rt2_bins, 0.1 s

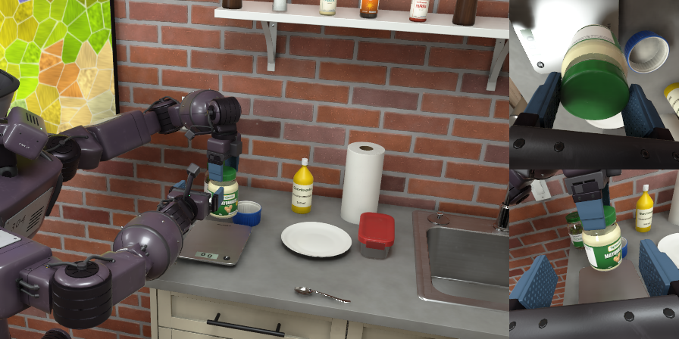R 598 189 204, 9 100 -1, 100 -9 -1, 94. L 619 335 205, 0 1 -100, 29 96 1, 69. Camera 995 -1098 832, -18 90 -39, 98 21 4

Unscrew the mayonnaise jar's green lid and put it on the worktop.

0 128 128 128 128 128 128 0 125 116 127 128 128 115 94
